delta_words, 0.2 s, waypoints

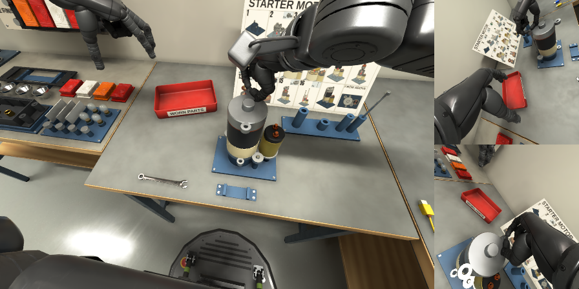R 65 249 296, -4 99 11, -35 -12 93, 1, tips 16 35 106, 18 56 108, 7 44 63, -10 43 56, -22 42 51. L -203 202 360, 1 100 0, -91 1 -42, 94, tips 15 8 124, 24 -101 125, 6 -102 125, -10 -41 66, -21 -39 59. Base. Camera 1267, -2 84 54, 100 2 0

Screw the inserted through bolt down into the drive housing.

R left 1 ccw 3 close 1t500501500i500499500m500500500r500499500l500500500 L right 0t500500500i500501500m500500500r500500500l500500500 B500500500
